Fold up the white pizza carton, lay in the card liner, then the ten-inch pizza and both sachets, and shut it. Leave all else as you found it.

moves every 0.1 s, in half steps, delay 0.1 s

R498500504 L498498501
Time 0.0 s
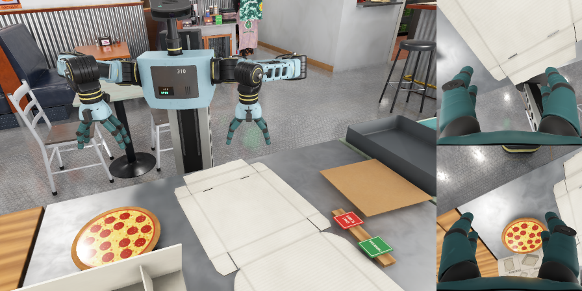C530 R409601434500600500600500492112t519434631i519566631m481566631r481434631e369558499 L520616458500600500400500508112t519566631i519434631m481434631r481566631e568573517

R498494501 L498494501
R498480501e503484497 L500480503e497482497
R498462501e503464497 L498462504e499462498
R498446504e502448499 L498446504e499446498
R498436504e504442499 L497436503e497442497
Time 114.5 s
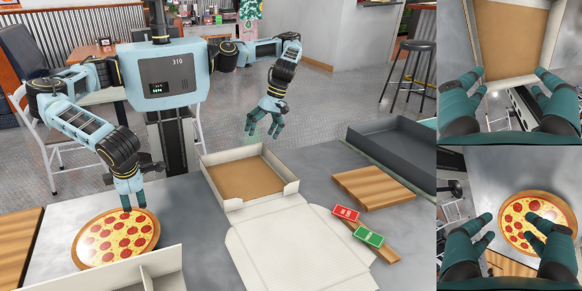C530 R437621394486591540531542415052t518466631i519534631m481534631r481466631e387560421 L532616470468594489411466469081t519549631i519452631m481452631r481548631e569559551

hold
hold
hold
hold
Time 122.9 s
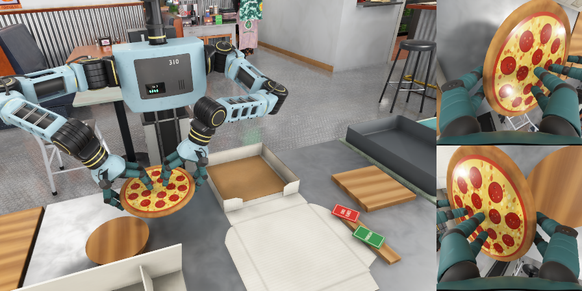C530 R439623402544589514416546472075t518454631i519545631m481545631r481454631e350560433 L470623412455588485416453472076t519547631i519455631m481455631r481547631e543587479

R581496583499528498500m500497501 L605498559502534499500
R566496570500522497500 L605498559502534499500i500499499
R556496557500518497500i500498500m500498501 L605498559502534499500m500504500
R553498554502518499500m500501500 L602498559503536500500i500499500
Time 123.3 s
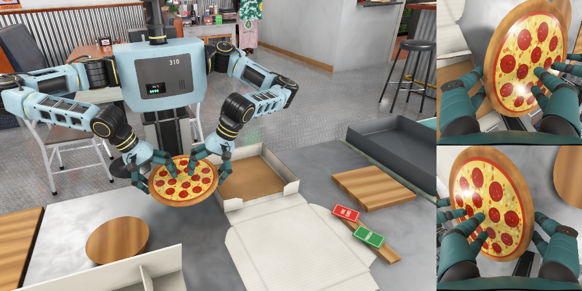C530 R453623416546589506412546487075t518454631i519545631m481544632r481454631e355558430 L488623421453588494412453490077t519547631i519454631m481457631r481547631e553586489

R568500565500522500500i500502500m500502500e560482471 L598498557503534500500m500497500
R583500579500528500500i500503500m500503499e587476466 L594498556503534500500m500494500
R592500590500532500500 L592498553500532500500
R593498591500532500500 L586498550500530500500
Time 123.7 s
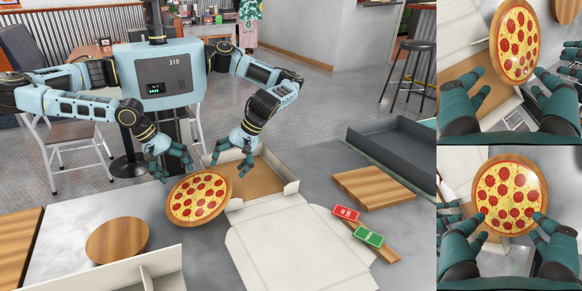C530 R465623426546589500411546499075t518454631i519545631m481545632r481454631e365556426 L505622431453588503412453507078t519547631i519453631m481457631r481547631e560584499

R591498588500530497500m500501500 L579500548502528499500
R587498584500528497500 L571500544502526499500
R580498576500528497500 L563502541502524499500
R575500570500526497500e617502506 L557504538502522499500
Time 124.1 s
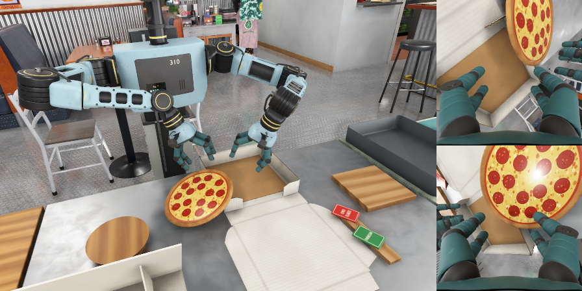C530 R481623441545589492413546515077t518454631i519546631m481547631r481454631e387554421 L519623439454588511415453522078t519547631i519453631m481454631r481547631e564582507

R568502565500524497500 L550510533502520499500
R563506559499520498500 L545516530502518499500
R555510553500518500500 L537524524500516500500
R549514547500518500500 L528530520500514500500
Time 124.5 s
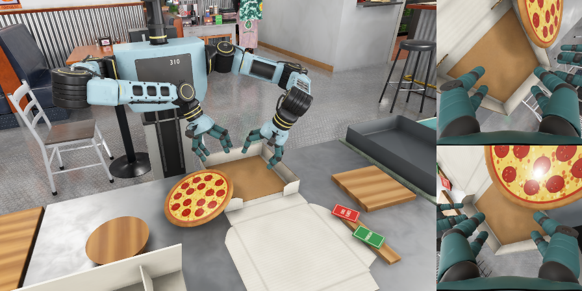C530 R494623453544588485416547528077t518454631i519546631m481547631r481454631e406555423 L529624445456588517418453532078t519547631i519453631m481454631r481547631e566581511

R543524542500516497500 L516524512500510500500
R534530536500514497500
R521524524
hold
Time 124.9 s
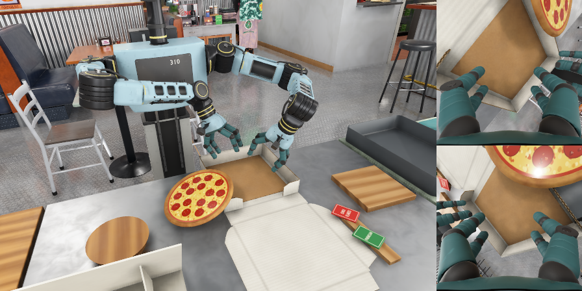C530 R503627460542589481419547536077t518454631i519547631m481547631r481454631e419558427 L533629448457588520420452537078t519547631i519453631m481454631r481547631e566581513

R500502503499502498500
hold
L498498501
hold
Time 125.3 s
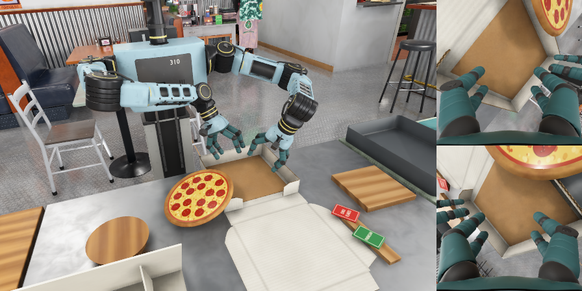C530 R504629461543588480420547538077t518454631i519547631m481547631r481454631e422560428 L533629448457588520420453538078t519547631i519453631m481454631r481547631e566581513

hold
hold
R494500500 L494498500
R493500498
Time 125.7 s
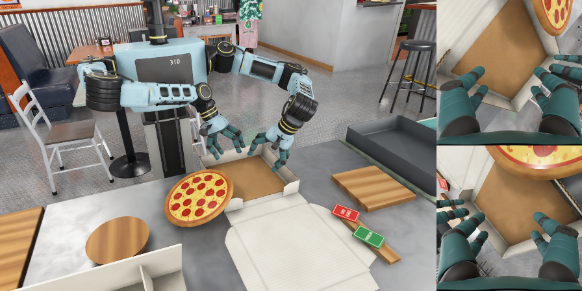C530 R504629461543588480420547538077t518454631i519547631m481547631r481454631e422560428 L533629448457588520420453538078t519547631i519453631m481454631r481547631e566581513

hold
hold
hold
R498532501 L497532503
